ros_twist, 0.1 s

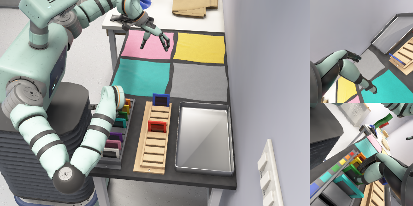R 383 -80 76, 0 3 -100, -4 100 3, 15, tips 13 25 105, 18 53 105, 3 53 106. L 500 137 233, 0 0 -100, -100 0 0, 81, tips 13 10 103, 18 -89 104, 3 -90 105. Base. Camera 628 -935 973, -8 71 -70, 99 11 0

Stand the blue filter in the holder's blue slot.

right_twist: {linear: {x: 0.001, y: 0.000, z: 0.040}, angular: {x: 0.00, y: 0.00, z: -0.09}}
right_gripper: {position: 0.016}
right_thumb: {thumb_x: 0.000, thumb_y: 0.000, thumb_z: 0.000}
right_index: {index_x: 0.000, index_y: 0.000, index_z: 0.000}
right_middle: {middle_x: 0.000, middle_y: 0.000, middle_z: 0.000}
left_twist: {linear: {x: 0.000, y: 0.000, z: 0.000}, angular: {x: 0.00, y: 0.00, z: 0.00}}
left_gripper: {position: 0.081}
left_thumb: {thumb_x: 0.000, thumb_y: 0.000, thumb_z: 0.000}
left_index: {index_x: 0.000, index_y: 0.000, index_z: 0.000}
left_middle: {middle_x: 0.000, middle_y: 0.000, middle_z: 0.000}
cmd_vel: {linear: {x: 0.000, y: 0.000}, angular: {z: 0.00}}
